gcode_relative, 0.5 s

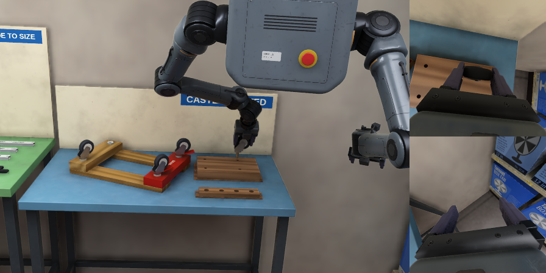R 315 -357 159, 71 -28 -65, -34 -94 4, 94. L 489 119 127, 55 12 -83, 18 -98 -2, 59. Base. Camera -1250 47 761, 93 13 -34, 15 -99 5

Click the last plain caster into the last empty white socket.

T2 G91 G1 X-2.1 Y70.0 Z78.3 A0.0 B-0.2 C2.3 S49.5
